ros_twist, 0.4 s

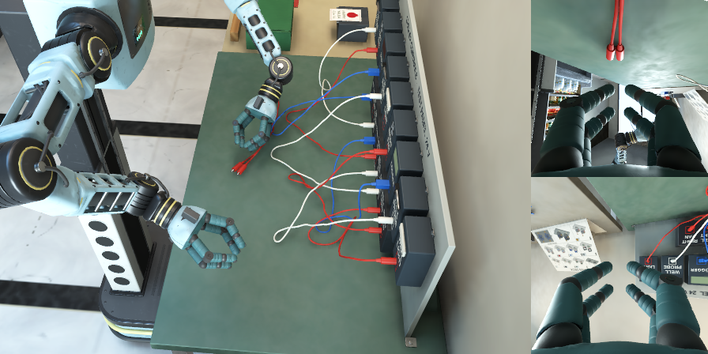R 354 -421 226, 87 -32 -37, 35 94 0, 18, tips 19 -17 131, 19 17 131, -19 17 131, -19 -17 131. L 332 8 93, -39 -75 -53, 89 -46 0, 12, tips 18 14 131, 19 -14 131, -19 -14 131, -19 14 131. Base. Camera 465 -967 1112, -5 64 -76, 100 8 0

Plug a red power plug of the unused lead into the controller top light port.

right_twist: {linear: {x: 0.000, y: 0.000, z: 0.000}, angular: {x: 0.00, y: 0.00, z: 0.00}}
right_gripper: {position: 0.018}
right_thumb: {thumb_x: 0.000, thumb_y: 0.000, thumb_z: 0.000}
right_index: {index_x: 0.000, index_y: 0.000, index_z: 0.000}
right_middle: {middle_x: 0.000, middle_y: 0.000, middle_z: 0.000}
right_ring: {ring_x: 0.000, ring_y: 0.000, ring_z: 0.000}
left_twist: {linear: {x: -0.017, y: -0.039, z: -0.060}, angular: {x: -0.02, y: 0.00, z: -0.02}}
left_gripper: {position: 0.000}
left_thumb: {thumb_x: -0.002, thumb_y: -0.018, thumb_z: 0.001}
left_index: {index_x: 0.000, index_y: 0.016, index_z: 0.000}
left_middle: {middle_x: 0.000, middle_y: 0.019, middle_z: 0.000}
left_ring: {ring_x: 0.000, ring_y: -0.019, ring_z: 0.000}
cmd_vel: {linear: {x: 0.000, y: 0.000}, angular: {z: 0.000}}
